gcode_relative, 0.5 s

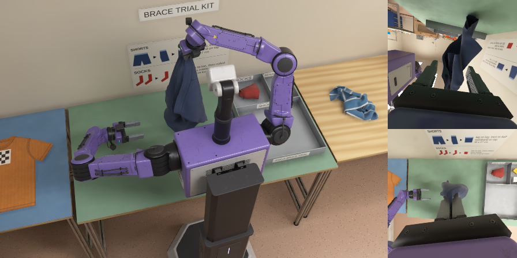R 429 18 612, 42 7 -90, 15 -99 0, 8. L 424 261 202, -1 -99 -14, 100 -1 0, 69. Base. Camera -767 381 1770, 57 -19 -80, -30 -95 1

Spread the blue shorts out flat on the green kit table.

T1 G91 G1 X-0.1 Y1.4 Z-4.0 A0.0 B0.2 C-6.5 S8.5
